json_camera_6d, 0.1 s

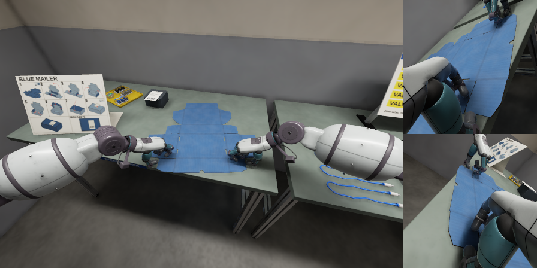R 183 130 698, -13 69 71, -96 -27 9, 19, tips 24 31 133, 25 86 135, 8 54 93. L -187 118 710, 10 65 75, -79 51 -34, 20, tips 24 -30 133, 25 -86 135, 8 -54 93. Base. Camera 583, 0 -72 -70
{"right": {"position": [0.183, 0.130, 0.698], "rotation": [-0.259, 0.669, -0.697, -0.958, -0.272, 0.095], "gripper": 0.019, "thumb": [0.024, 0.031, 0.133], "index": [0.025, 0.086, 0.135], "middle": [0.008, 0.054, 0.093]}, "left": {"position": [-0.187, 0.118, 0.710], "rotation": [0.609, 0.559, -0.563, -0.787, 0.513, -0.342], "gripper": 0.020, "thumb": [0.024, -0.030, 0.133], "index": [0.025, -0.086, 0.135], "middle": [0.008, -0.054, 0.093]}, "base": [0.000, 0.000, 0.000]}

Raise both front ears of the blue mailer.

{"right": {"position": [0.186, 0.133, 0.701], "rotation": [-0.247, 0.671, -0.700, -0.961, -0.263, 0.086], "gripper": 0.016, "thumb": [0.025, 0.034, 0.133], "index": [0.025, 0.086, 0.135], "middle": [0.008, 0.054, 0.093]}, "left": {"position": [-0.179, 0.120, 0.708], "rotation": [0.617, 0.555, -0.558, -0.780, 0.524, -0.341], "gripper": 0.005, "thumb": [0.028, -0.036, 0.131], "index": [0.026, -0.086, 0.135], "middle": [0.008, -0.055, 0.093]}, "base": [0.000, 0.000, 0.000]}
